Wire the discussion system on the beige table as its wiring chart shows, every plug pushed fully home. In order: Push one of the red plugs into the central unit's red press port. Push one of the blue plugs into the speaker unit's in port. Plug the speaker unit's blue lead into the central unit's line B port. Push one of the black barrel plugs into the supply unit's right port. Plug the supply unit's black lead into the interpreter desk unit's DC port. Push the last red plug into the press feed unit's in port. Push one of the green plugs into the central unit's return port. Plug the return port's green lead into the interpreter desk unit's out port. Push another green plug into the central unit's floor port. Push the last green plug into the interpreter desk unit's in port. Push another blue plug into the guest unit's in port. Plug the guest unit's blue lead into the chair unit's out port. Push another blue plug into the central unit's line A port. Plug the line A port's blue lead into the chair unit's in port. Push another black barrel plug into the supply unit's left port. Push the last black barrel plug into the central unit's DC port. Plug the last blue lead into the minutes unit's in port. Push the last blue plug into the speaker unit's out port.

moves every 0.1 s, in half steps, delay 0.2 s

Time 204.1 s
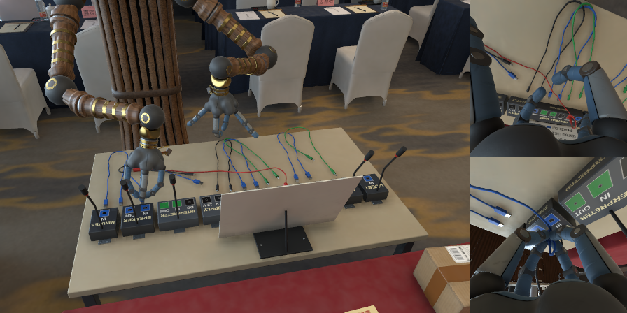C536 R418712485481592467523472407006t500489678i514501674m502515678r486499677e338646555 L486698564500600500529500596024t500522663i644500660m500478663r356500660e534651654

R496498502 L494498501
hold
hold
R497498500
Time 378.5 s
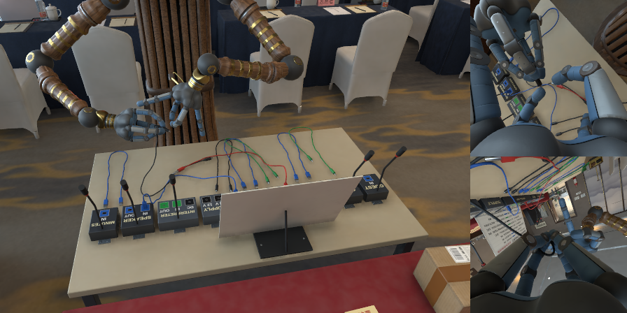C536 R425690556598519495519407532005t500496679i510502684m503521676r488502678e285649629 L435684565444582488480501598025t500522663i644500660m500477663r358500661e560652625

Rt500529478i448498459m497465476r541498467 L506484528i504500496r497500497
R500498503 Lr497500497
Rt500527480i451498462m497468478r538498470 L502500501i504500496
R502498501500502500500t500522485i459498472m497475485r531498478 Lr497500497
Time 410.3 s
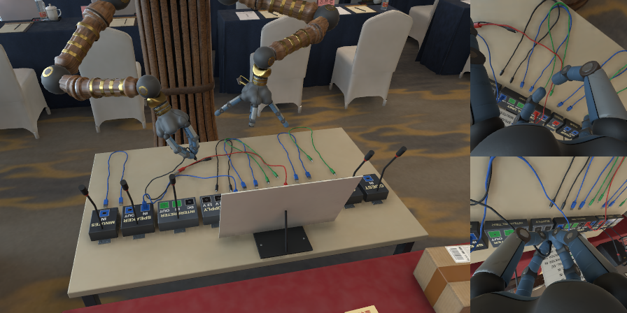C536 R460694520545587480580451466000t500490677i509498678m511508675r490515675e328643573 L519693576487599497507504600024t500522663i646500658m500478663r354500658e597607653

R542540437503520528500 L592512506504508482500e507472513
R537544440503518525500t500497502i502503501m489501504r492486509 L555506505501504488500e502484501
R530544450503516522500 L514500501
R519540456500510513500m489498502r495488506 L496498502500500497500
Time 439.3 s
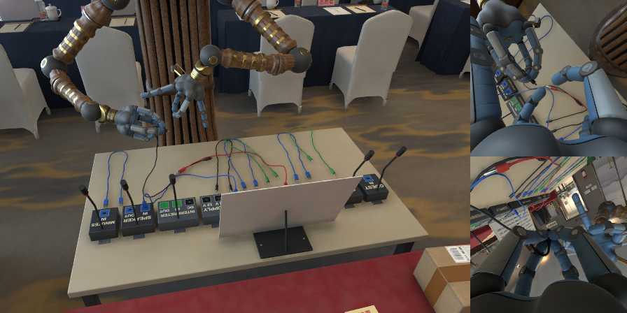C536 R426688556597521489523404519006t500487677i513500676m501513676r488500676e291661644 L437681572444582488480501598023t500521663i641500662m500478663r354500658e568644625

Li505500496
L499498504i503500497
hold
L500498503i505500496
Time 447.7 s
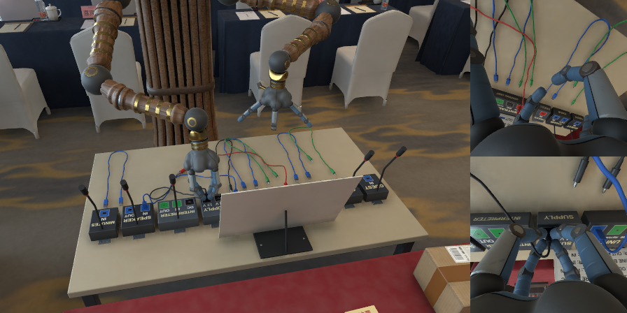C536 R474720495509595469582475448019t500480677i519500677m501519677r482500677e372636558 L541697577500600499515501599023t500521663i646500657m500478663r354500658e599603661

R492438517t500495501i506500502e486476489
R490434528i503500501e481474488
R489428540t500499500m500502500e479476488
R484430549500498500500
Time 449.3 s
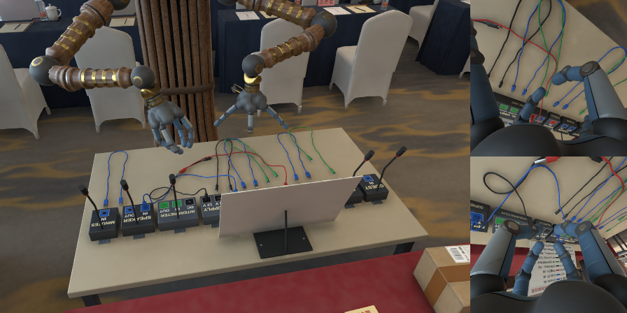C536 R448688527544588485590456502037t500472679i528500679m500529679r472500679e318633572 L511701576501600500505500600023t500521663i646500657m500478663r354500658e591613640

R450494524495470483500 L412516499499492502500
R450494524495470483500e443504549 L420524498500492500500e453536443
R450494524492470484500 L437540499
R450492524491470483500 L454554500499498502500
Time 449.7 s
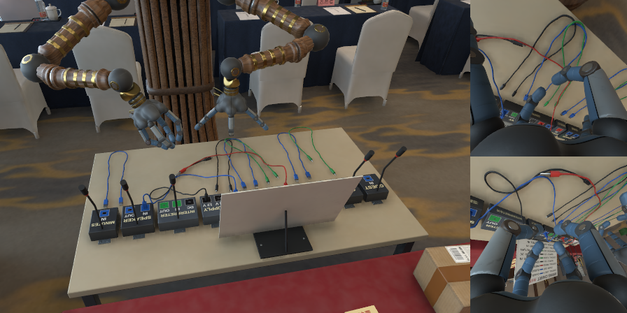C536 R437686533557582493580446525038t500472679i528500679m500529679r472500679e304635585 L492705576500600500499500600023t500521663i646500657m500478663r354500658e581622627

R452494526492472481500 L478572503499498502500
R455494525491472483500 L492578504e482538504
R455494525489472481500 L500550503
R453494524489474481500 L503516502
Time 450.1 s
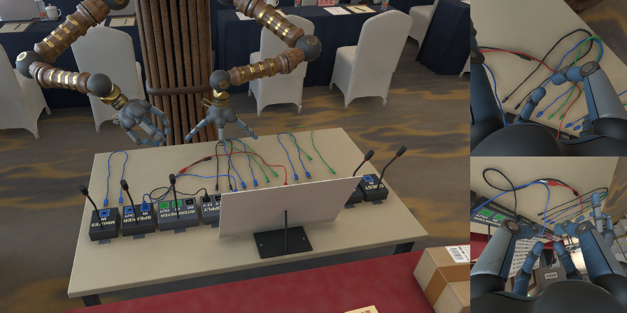C536 R427685538569573501565439545038t500472679i528500679m500529679r472500679e294638598 L485720576500600500497500600023t500521663i646500657m500478663r354500658e575631624

R453494524488474480500
R455494525488474480500
R455494525488476480500e490528551
R455494525486476479500e494528549
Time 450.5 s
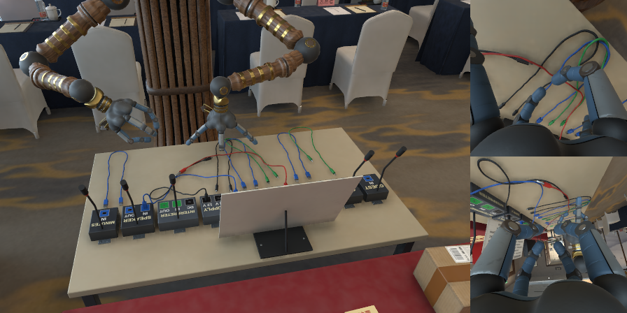C536 R417683544578562509544436562038t500472679i528500679m500529679r472500679e289645613 L485722576500600500498500600023t500521663i646500657m500478663r354500658e575632625

R455494525486476479500e501532547
R457496522486480479500e503528541
R475496516493488487500
R492498507
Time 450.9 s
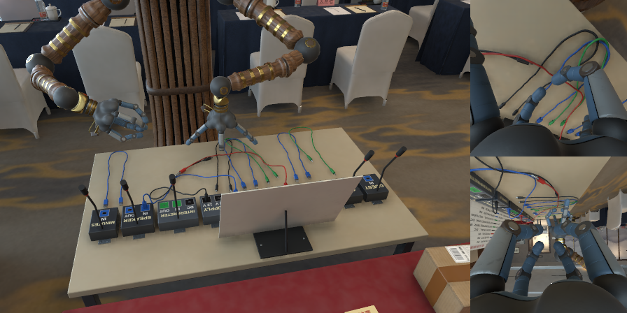C536 R407682549585550516522438575038t500472679i528500679m500529679r472500679e288651625 L485722576500600500498500600023t500521663i646500657m500478663r354500658e575632625

R502500501500498500500
hold
hold
hold
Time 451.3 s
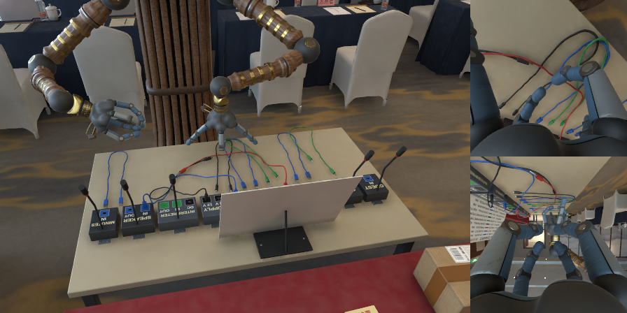C536 R405681549586548517519438576038t500472679i528500679m500529679r472500679e288652625 L485722575500600500498500600023t500521663i646500657m500478663r354500658e575632625

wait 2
L503498502
hold
R502498504
hold
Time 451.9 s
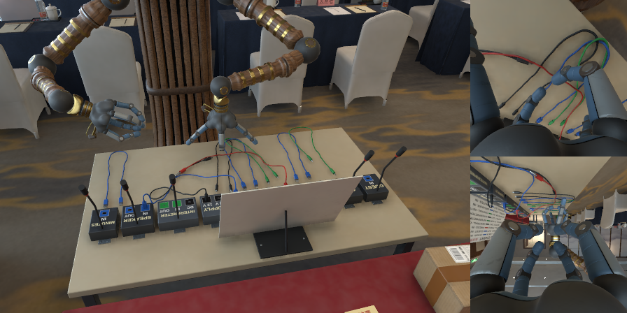C536 R405681549586548517520438576038t500472679i528500679m500529679r472500679e288652625 L485722576500600500498500600023t500521663i646500657m500478663r354500658e575632625

hold
L500526500m500501500
L500554497500502500500t500497498i497500502m500505497r502500502
L500558497t500498500i500500501m500502500r500499500
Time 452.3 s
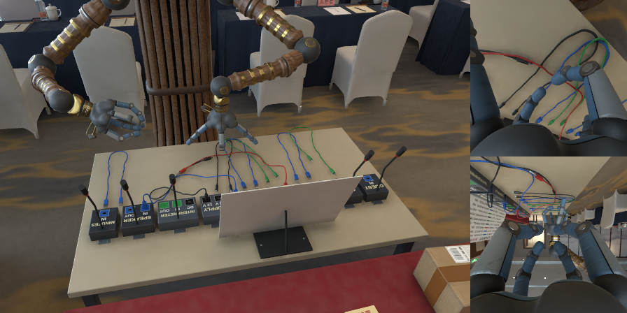C536 R406681550586548517520438576038t500472679i528500679m500529679r472500679e288652625 L485724575500600500498500600023t500521663i646500657m500479663r354500658e575633625

L500546497500502500500t500498499i500500501m500503498r501500501e488516499
L500538500t500495497i496500504m500508495r506500505e491512498
L502530501t500499500i501500500m500501500r499500499e494510501
L502514501t500498499i498500501m500504499r503500502
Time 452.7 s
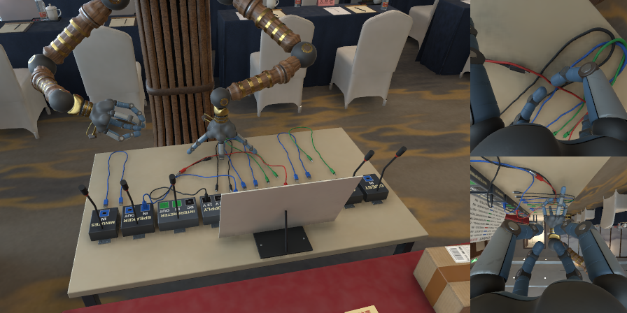C536 R406681549586548517520438576038t500472679i528500679m500529679r472500679e288652625 L485736575500600501499499600015t500518661i645500659m500484660r356500660e572638625

L502502501t500502503i503500497m500496504r496500497
hold
Lt500497502m500502503
L500500503
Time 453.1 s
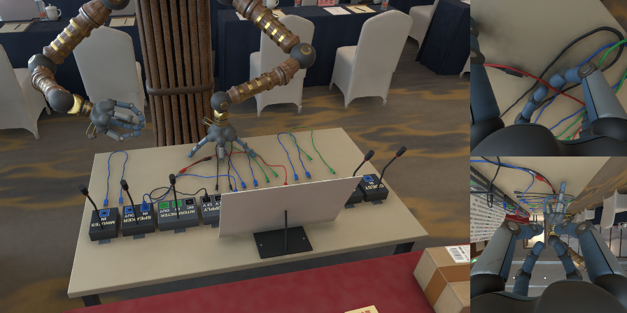C536 R406681550586548517520438576038t500472679i528500679m500529679r472500679e288652625 L485738574500600501499499600014t500517662i645500658m500483662r355500658e571638625

Lt500496501m500504501
Lt500495500m500505500
Lt500495500m500505500
Lt500495500m500505500
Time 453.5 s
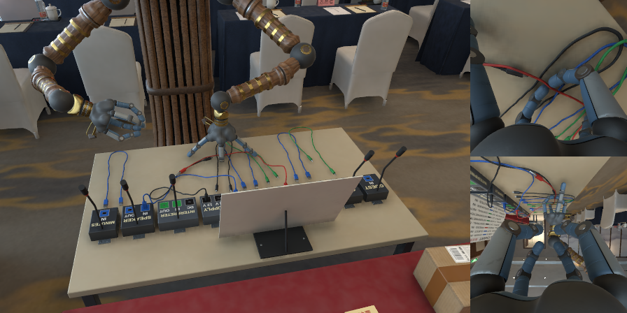C536 R406681550586548517520438576038t500472679i528500679m500529679r472500679e288652625 L485738575500600500499500600006t500513663i645500658m500487663r354500657e571638625

Lt500495500m500505500
Lt500497498m500505497r501500501
Lt500492493i495500505m500513490r504500503
Lt500487489i492500506m500520484r508500506
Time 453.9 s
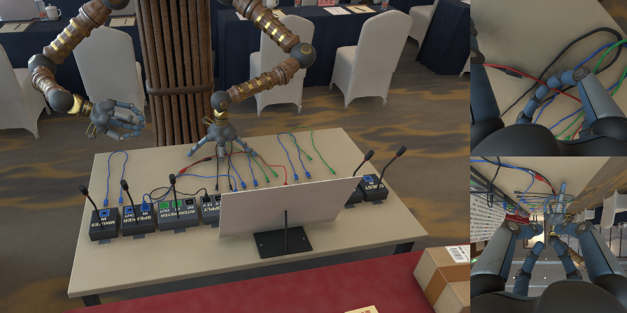C536 R406681550586548517520438576038t500472679i528500679m500529679r472500679e288652625 L485737575500600500499500600001t500510664i645500658m500490664r354500657e572638625

L503492500t500486489i492500506m500521483r508500506
L502474497i492500506r508500506
L506456489i492500505r508500506
L509446482i492500505r508500505
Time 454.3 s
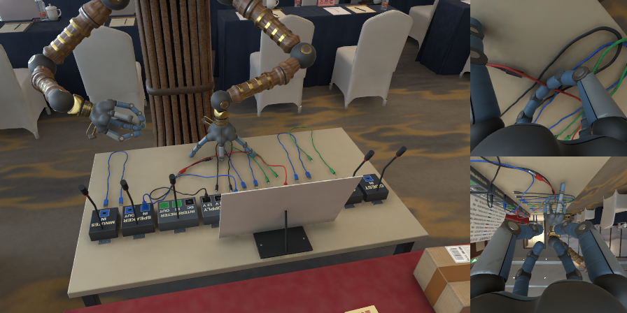C536 R406681549586548517520438576038t500472679i528500679m500529679r472500679e288652625 L485735574500600500499500600000t500509663i636500665m500491663r363500665e572637625

L514440473i492500505r508500505
L520438462i492500505r508500505e510460480
L528446455i492500505r508500505e511460483
L536460457i491500504r509500505e512468491
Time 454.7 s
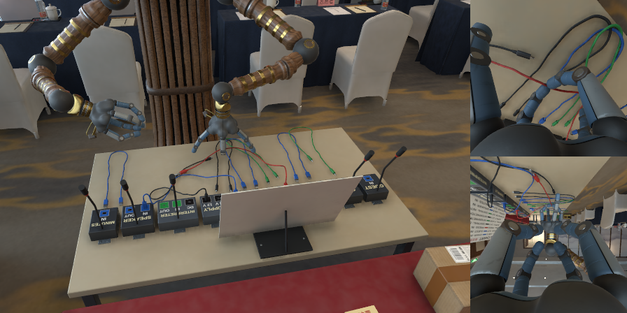C536 R406681550586548517520438576038t500472679i528500679m500529679r472500679e288652625 L488724569500600500499500600000t500509663i628500671m500491663r372500670e574633623

L546478465500498500500i492500504r508500504e513478503
L558494469498494499500e516488515
L564512477499492502500r504500501e515496522
L568528482499492502500r502500501
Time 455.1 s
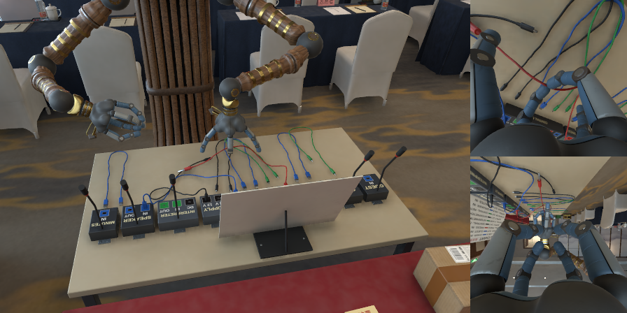C536 R406681549586548517520438576038t500472679i528500679m500529679r472500679e288652625 L496717560500600500498500600000t500509663i617500676m500491663r382500676e577626622

L564538490498494499500
L557544496498494499500
L547548499500494500500
L536550500e499516512
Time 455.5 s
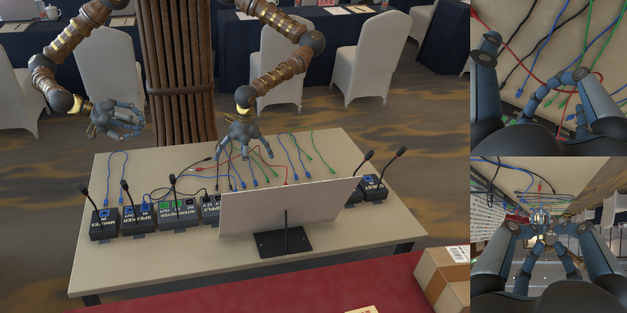C536 R406681550586548517520438576038t500472679i528500679m500529679r472500679e288652626 L512725556500600500492500600000t500509663i616500677m500491662r384500677e581627629

L520538503498500499500t500489491i503500499m500518486r497500499
L508516503t500496495i514500492m500508493r486500492
L502502501t500504499i517500490m500497499r476500486
Lt500507500i521500487m500493500r482500489
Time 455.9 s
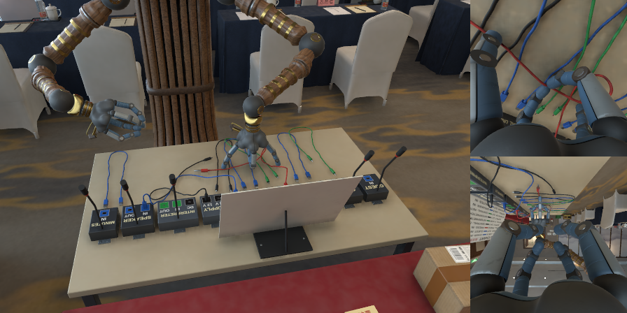C536 R406681549586548517520438576038t500472679i528500679m500529679r472500679e288652626 L517733556500600500491500600000t500509663i620500675m500491663r380500675e581630632

Lt500507501i519500486m500492501r485500489
Lr492500493
Lt500501500m500498501r491500492
Li505500496r495500496
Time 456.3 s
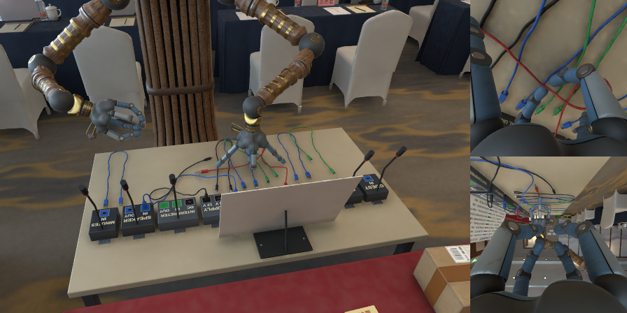C536 R406681550586548517520438576038t500472679i528500679m500529679r472500679e288652626 L517733555500600500491500600013t500517663i642500661m500484662r360500663e581630632

L500476503t500505500m500495500
L500434503t500505500
L502404501e519452495
L500398503e519446492
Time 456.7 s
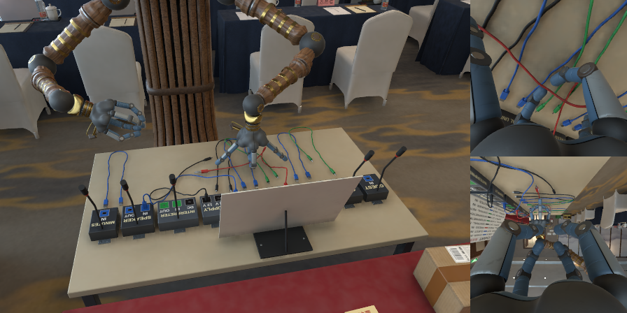C536 R406681549586548517520438576038t500472679i528500679m500529679r472500679e288652626 L517727555500600500491500600021t500521663i644500659m500480663r354500658e582627632

L499420502e512458491
L499462502e503480492
Le498496493
hold
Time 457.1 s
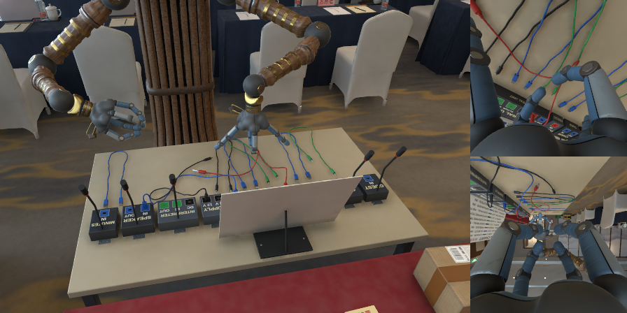C536 R406681550586548517520438576038t500472679i528500679m500529679r472500679e288652625 L517711556500600499491501600024t500522663i645500659m500478663r354500657e585619632

hold
hold
hold
R468498495 L460492515500490500500
R436498488 L419488528500478500500
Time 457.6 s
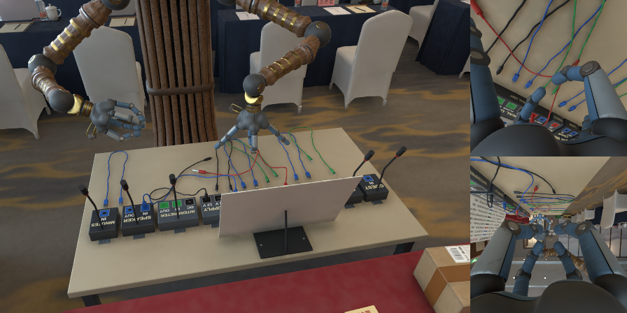C536 R406681550586548517520438576038t500472679i528500679m500529679r472500679e288652625 L517711556500600500491500600024t500522663i645500659m500478663r354500657e585618631

R422500486e483482512 L403486533500474500500
R427500489 L406484532500474500500
R458500492 L407486534500476500500e463526460
R488498499 L410488533500476500500e459528458
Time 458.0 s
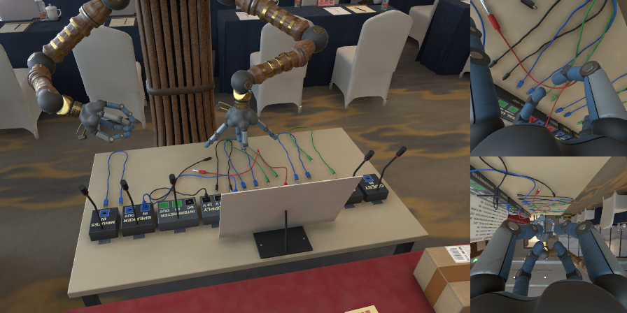C536 R392681547586548517520438576038t500472679i528500679m500529679r472500679e285649629 L500708561500600500475500597024t500522663i645500659m500478663r354500657e580624626

R502498501 L414492531500476500500e457532461
L421502529502476501500e455538467
L437520524502482501500e460538476
L455542518499490502500e469536488
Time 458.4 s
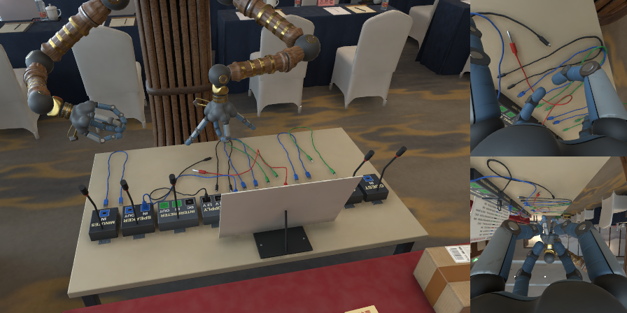C536 R389681546586548517519438576038t500472679i528500679m500529679r472500679e285649629 L481706568501600500457500590024t500522663i645500659m500478663r354500657e570631617

L476566511499496502500e478536503
L492578507e483536512
L500552503
L502516501
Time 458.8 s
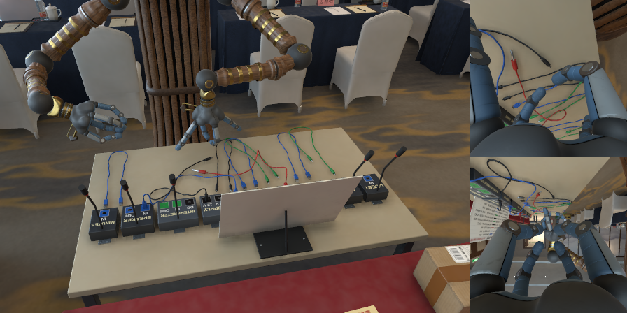C536 R389681546586548517519438576038t500472679i528500679m500529679r472500679e285649629 L472715571500600500450500587024t500522663i645500659m500478663r354500657e565637616

hold
hold
L500526503500498500500
L502552501500494500500
